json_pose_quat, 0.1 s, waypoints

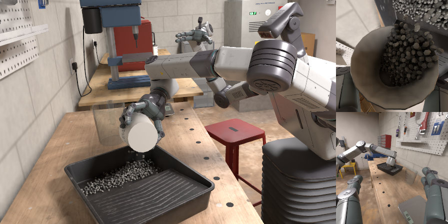R 463 -340 320, 44 90 -7, 90 -43 13, 126, tips 0 -75 146, 12 74 147, -12 74 147. L 739 237 151, 42 85 -33, -65 4 -76, 78, tips 0 50 145, 12 -45 146, -12 -45 147. Camera 732 980 477, -10 -93 -34, -99 12 -6
{"right": {"position": [0.463, -0.340, 0.320], "rotation": [0.323, -0.593, -0.428, -0.601], "gripper": 0.126, "thumb": [0.000, -0.075, 0.146], "index": [0.012, 0.074, 0.147], "middle": [-0.012, 0.074, 0.147]}, "left": {"position": [0.739, 0.237, 0.151], "rotation": [0.578, -0.692, 0.429, 0.053], "gripper": 0.078, "thumb": [0.000, 0.050, 0.145], "index": [0.012, -0.045, 0.146], "middle": [-0.012, -0.045, 0.147]}}

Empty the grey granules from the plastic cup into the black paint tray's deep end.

{"right": {"position": [0.463, -0.341, 0.319], "rotation": [0.323, -0.593, -0.428, -0.600]}, "left": {"position": [0.763, 0.245, 0.152], "rotation": [0.577, -0.693, 0.429, 0.058], "gripper": 0.064, "thumb": [0.000, 0.033, 0.144], "index": [0.012, -0.034, 0.146], "middle": [-0.012, -0.033, 0.146]}}
